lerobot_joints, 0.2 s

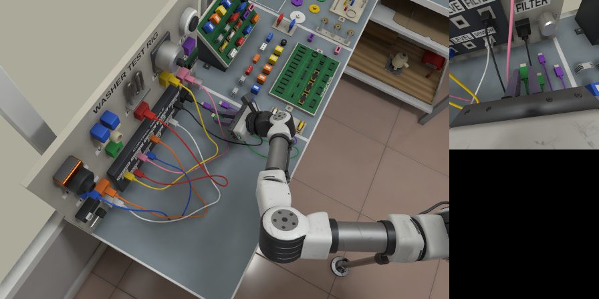R joints -48 87 117 107 -17 -67 75, 858 25 80, 79 22 -57, 27 -96 0, 16. Torso joints 683. Camera 544 465 1095, 21 -34 -92, -72 -69 9
{"j1.pos": -48.4, "j2.pos": 86.7, "j3.pos": 117.3, "j4.pos": 107.3, "j5.pos": -17.1, "j6.pos": -66.6, "j7.pos": 75.0, "grip.pos": 14, "t1.pos": 683.2}

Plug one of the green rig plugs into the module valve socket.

{"j1.pos": -49.7, "j2.pos": 91.3, "j3.pos": 113.2, "j4.pos": 113.8, "j5.pos": -22.5, "j6.pos": -70.8, "j7.pos": 76.5, "grip.pos": 0, "t1.pos": 683.2}
